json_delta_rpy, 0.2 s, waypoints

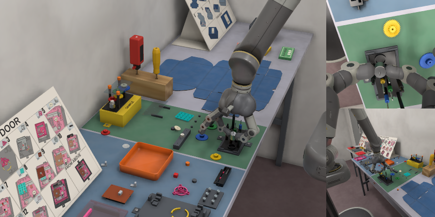R 421 -25 59, 7 1 -100, 99 -14 7, 15, tips 0 -21 157, 30 96 176, 0 17 160, -30 102 173. Base. Camera -36 1360 1002, 39 -77 -50, -89 -46 1

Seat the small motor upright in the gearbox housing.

{"arm": {"position": {"x": 1.0, "y": -1.8, "z": 0.0}, "rotation": {"roll": 7.8, "pitch": -0.7, "yaw": -3.6}, "grip": 0.00, "thumb": {"thumb_x": 0.0, "thumb_y": 3.9, "thumb_z": -2.2}, "index": {"index_x": 0.0, "index_y": -1.2, "index_z": 0.5}, "middle": {"middle_x": 0.0, "middle_y": -7.7, "middle_z": -3.6}, "ring": {"ring_x": 0.0, "ring_y": -5.5, "ring_z": 2.3}}, "base": {"forward": -0.7, "left": -0.1, "turn_left": 0.0}}
